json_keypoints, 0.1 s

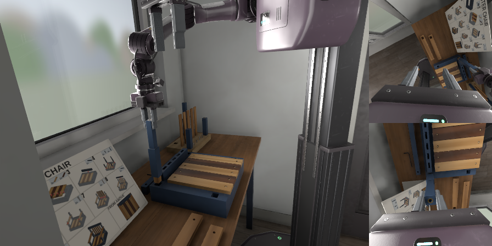R 559 -81 319, -1 0 -100, -82 58 0, 24. L 504 239 576, 0 -1 -100, 43 -90 1, 63. Base. Camera 559 696 546, -15 -95 -29, -98 18 -7
{"right": {"points": [559.8, -80.9, 439.4, 576.7, -94.1, 319.3, 540.8, -68.8, 319.5]}, "left": {"points": [504.2, 240.0, 695.9, 522.1, 201.6, 576.2, 486.2, 276.8, 575.7]}, "base": [0.0, 0.0, 0.000]}

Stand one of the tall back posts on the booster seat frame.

{"right": {"points": [558.9, -80.8, 436.7, 566.3, -86.9, 316.7, 549.9, -75.4, 316.7]}, "left": {"points": [503.5, 239.2, 695.8, 521.4, 200.9, 576.1, 485.5, 276.1, 575.6]}}
